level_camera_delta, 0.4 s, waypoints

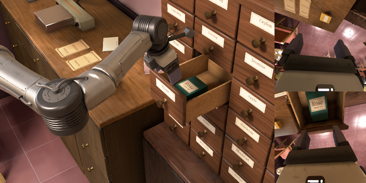R 48 679 899, 27 95 16, 53 -1 -85, 70. L -216 562 1450, 0 100 0, 66 0 -75, 94. Base. Camera 1079, -4 64 77, 100 6 0

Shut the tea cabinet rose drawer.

R437543462513500480442 L500500500 B500500500
